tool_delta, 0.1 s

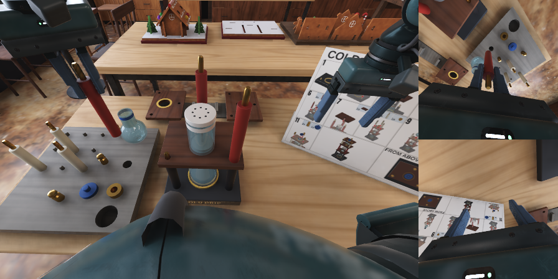R 296 255 283, -1 100 -1, -99 -1 15, 88. L -217 171 271, -1 100 1, -86 -1 -50, 21. Base. Head -11 49. Camera 1176, 0 76 65, 100 0 0

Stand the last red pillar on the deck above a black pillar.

R500500500 L545467488500501500496 B500500500
